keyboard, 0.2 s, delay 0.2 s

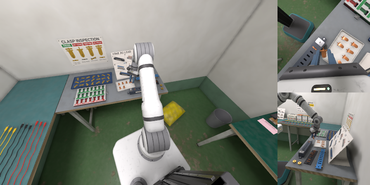R -69 646 676, -21 92 -32, -85 -1 53, 24. Camera 766, 0 77 64, 100 0 0

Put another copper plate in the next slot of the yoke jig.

> d17 f1 s12 k5 e14 j8 x2
